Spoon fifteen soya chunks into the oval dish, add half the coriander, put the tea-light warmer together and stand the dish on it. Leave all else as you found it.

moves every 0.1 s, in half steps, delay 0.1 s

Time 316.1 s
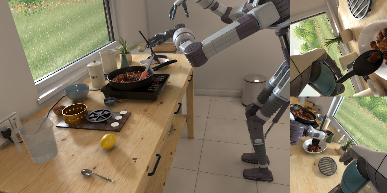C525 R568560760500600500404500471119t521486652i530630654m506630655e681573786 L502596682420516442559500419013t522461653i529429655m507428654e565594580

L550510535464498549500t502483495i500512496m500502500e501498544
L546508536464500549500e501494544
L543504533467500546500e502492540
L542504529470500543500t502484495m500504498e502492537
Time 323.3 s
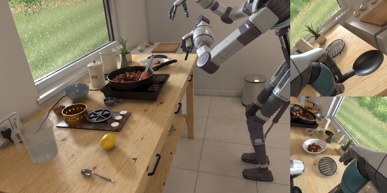C525 R568560760500600500404500471119t521486652i530630654m506630655e681573786 L578624720497600493594500466013t522461653i530429655m506427654e592620611

hold
hold
hold
hold
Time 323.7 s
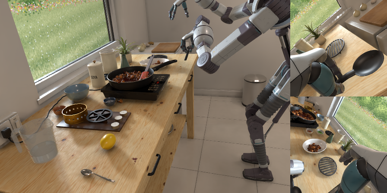C525 R568561760500600500404500471119t521486652i530630654m506630655e681573786 L578624720497600493594500466013t522461653i530429655m506427654e592620611

hold
hold
hold
hold
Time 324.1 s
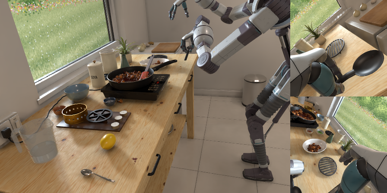C525 R568561760500600500404500471119t521486652i530630654m506630655e681573786 L578624720497600493594500466013t522461653i530429655m506427654e592620611

hold
hold
hold
hold
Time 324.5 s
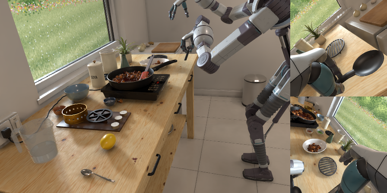C525 R568561760500600500404500471119t521486652i530630654m506630655e681573786 L578624720497600493594500466013t522461653i530429655m506427654e592620611

hold
hold
hold
hold
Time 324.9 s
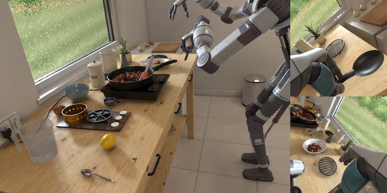C525 R568561760500600500404500471119t521486652i530630654m506630655e681573786 L578624720497600493594500466013t522461653i530429655m506427654e592620611

hold
hold
L499516501496494501500e487486504
L496530504491490503500e479474507
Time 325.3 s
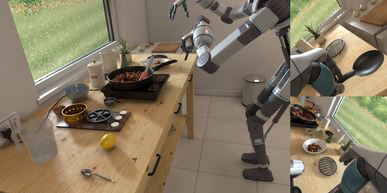C525 R568561760500600500404500471119t521486652i530630654m506630655e681573786 L578624720497600493594500467013t522461653i530429655m506427654e591619611

L493536504489490503500e483476511
L493534504489492503500e487480510
L497530503e486484503
L499522501499498501500e486488497
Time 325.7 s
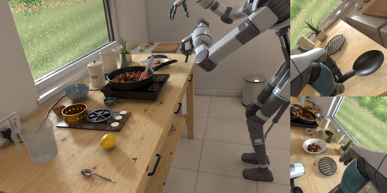C525 R568561760500600500404500471119t521486652i530630654m506630655e681573786 L576632720496599485596500473013t522461653i530429655m506427654e588615613

L499522499e493498493
L499520499e502504493
L500514500e504504496
Le501502499
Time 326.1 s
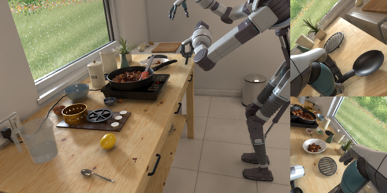C525 R568560760500600500404500471119t521486652i530630654m506630655e681573786 L576636720496599485596500473013t522461653i530429655m506427654e587615612

hold
hold
hold
hold
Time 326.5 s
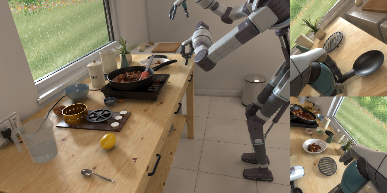C525 R568561760500600500404500471119t521486652i530630654m506630655e681573786 L576636720496599485596500473013t522461653i530429655m506427654e587615612

hold
hold
hold
hold
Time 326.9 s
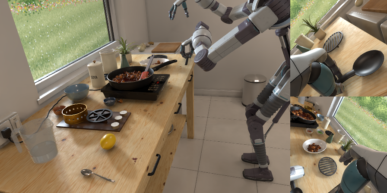C525 R568561760500600500404500471119t521486652i530630654m506630655e681573786 L576636720496599485596500473013t522461653i530429655m506427654e587615612

hold
hold
hold
hold
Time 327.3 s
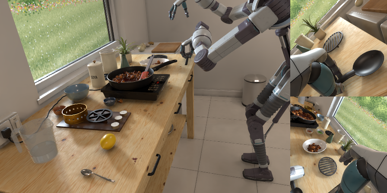C525 R568561760500600500404500471119t521486652i530630654m506630655e681573786 L576636720496599485596500473013t522461653i530429655m506427654e587615612

hold
hold
hold
hold
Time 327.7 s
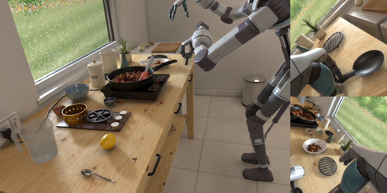C525 R568561760500600500404500471119t521486652i530630654m506630655e681573786 L576636720496599485596500473013t522461653i530429655m506427654e587615612

hold
hold
hold
hold
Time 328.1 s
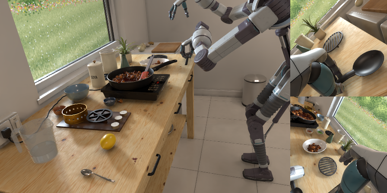C525 R568561760500600500404500471119t521486652i530630654m506630655e681573786 L576636720496599485596500473013t522461653i530429655m506427654e587615612

hold
hold
Lt501492498i500506498m500502499
Lt501500500i500501500m500501500
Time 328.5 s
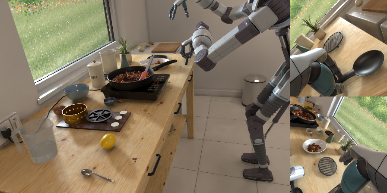C525 R568561760500600500404500471119t521486652i530630654m506630655e681573786 L576636720496599485596500473013t522461653i530429655m506427654e587615612

Lt500501500i500499500m500499500
hold
Lt500500499i500499500m500498500
Lt500501500i500499500m500498500
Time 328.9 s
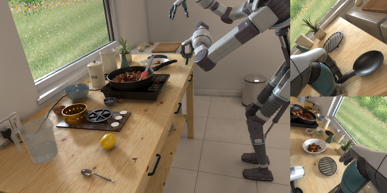C525 R568561760500600500404500471119t521486652i530630654m506630655e681573786 L576636720496599485596500473017t522464654i530427655m506426654e587615612

Lt500504500i500495500m500495500
Lt500508500i500489499m500491500
Lt500509500i500487500m500488500
Lt500510500i500487500m500488500
